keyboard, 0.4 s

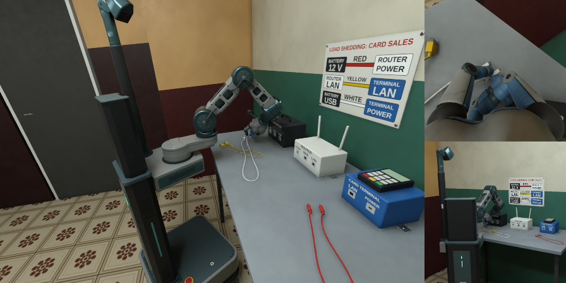R 202 457 1153, -34 70 63, 93 32 15, 0, tips 0 -18 158, -23 0 97, 0 1 150, 15 0 128. Base. Camera 497, -4 39 92, 99 10 0

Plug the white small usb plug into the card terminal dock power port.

> a2 r16 s7 k2 e2 l2
